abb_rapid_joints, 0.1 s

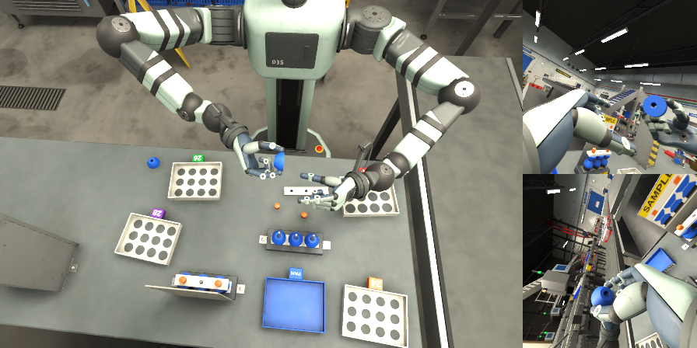R joints 127 42 42 122 -27 26 45, 527 -7 1200, 18 92 34, 91 -2 -42, 23, tips 14 14 105, 13 61 105, 6 37 56, -8 35 50. L joints 91 49 67 98 -38 -12 -21, 559 53 1149, -7 -100 1, -88 6 -46, 51, tips 13 4 105, 13 -82 106, 5 -37 62, -8 -34 55. Torso joints 730. Base. Camera 828 13 1771, -43 -8 -90, -10 99 -4
T_ROB_R: MoveAbsJ [126.6,42.0,42.4,122.5,-27.3,26.0,44.8], vmax, fine, tool0;
T_ROB_R: g_MoveTo 22.6;
T_ROB_R: Set_thumb [13.5,13.6,104.5];
T_ROB_R: Set_index [13.0,61.2,105.5];
T_ROB_R: Set_middle [5.6,36.5,56.4];
T_ROB_R: Set_ring [-8.2,34.8,49.8];
T_ROB_L: MoveAbsJ [91.2,49.2,67.3,97.6,-38.4,-12.4,-21.0], vmax, fine, tool0;
T_ROB_L: g_MoveTo 51.4;
T_ROB_L: Set_thumb [12.8,4.4,105.0];
T_ROB_L: Set_index [12.8,-82.4,105.5];
T_ROB_L: Set_middle [5.2,-36.9,62.3];
T_ROB_L: Set_ring [-8.3,-34.0,55.2];
Set_torso [730.2];
Set_base [0.0,0.0,0.0];

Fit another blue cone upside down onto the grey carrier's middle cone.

T_ROB_R: MoveAbsJ [125.4,40.7,43.6,121.9,-28.9,27.4,44.9], vmax, fine, tool0;
T_ROB_R: g_MoveTo 8.0;
T_ROB_R: Set_thumb [13.6,19.3,103.6];
T_ROB_R: Set_index [13.7,55.4,104.4];
T_ROB_R: Set_middle [5.6,36.5,56.7];
T_ROB_R: Set_ring [-8.2,34.3,50.1];
T_ROB_L: MoveAbsJ [85.3,45.0,70.8,92.8,-48.0,-16.7,-19.5], vmax, fine, tool0;
T_ROB_L: g_MoveTo 51.1;
T_ROB_L: Set_thumb [12.9,3.7,105.0];
T_ROB_L: Set_index [12.9,-82.0,105.5];
T_ROB_L: Set_middle [5.2,-36.8,61.9];
T_ROB_L: Set_ring [-8.2,-34.1,54.7];
Set_base [0.0,0.1,0.0];
